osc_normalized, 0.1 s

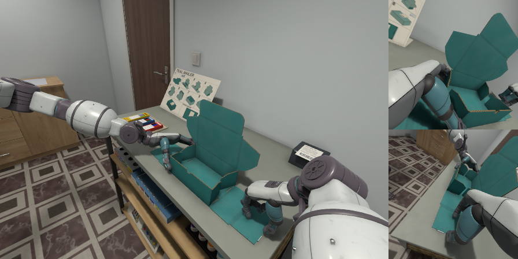R 730 -272 28, -1 -6 -100, 10 99 -6, 26, tips 21 26 153, 22 91 155, 8 54 92. L 742 78 40, 5 -90 -44, -100 -3 -5, 119, tips 19 22 147, 31 -138 147, 7 -137 152. Base. Camera 346 -378 509, 61 63 -48, 74 -67 5

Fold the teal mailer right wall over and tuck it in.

[-0.002, -0.003, -0.009, -0.010, 0.002, -0.001, 0.56, 0.000, 0.000, 0.000, 0.000, 0.000, 0.000, 0.000, 0.000, 0.000, 0.000, 0.000, 0.000, 0.000, 0.000, 0.000, -1.00, 0.000, 0.000, 0.000, 0.000, 0.000, 0.000, 0.000, 0.000, 0.000, 0.000, 0.000, 0.000]
